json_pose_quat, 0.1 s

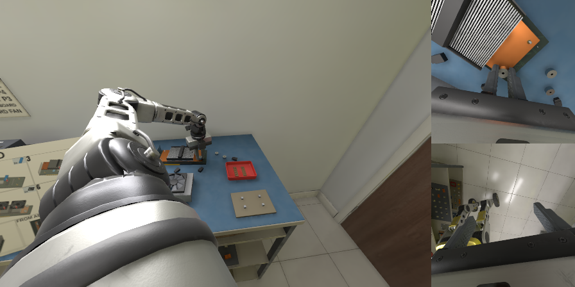R 280 -356 1143, 0 0 -100, 0 -100 0, 110. L 321 582 884, 0 0 -100, 100 -9 0, 18. Base. Head 57 36. Camera 87 74 1361, 44 68 -58, 84 -54 0
{"right": {"position": [0.280, -0.356, 1.143], "rotation": [0.000, -1.000, 0.000, 0.000], "gripper": 0.110}, "left": {"position": [0.321, 0.582, 0.884], "rotation": [0.001, -0.738, -0.675, 0.000], "gripper": 0.018}, "base": [0.000, 0.000, 0.000], "head": [1.000, 0.620]}

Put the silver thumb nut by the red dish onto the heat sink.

{"left": {"position": [0.320, 0.581, 0.883], "rotation": [0.001, -0.882, -0.472, -0.001], "gripper": 0.000}, "head": [0.997, 0.620]}
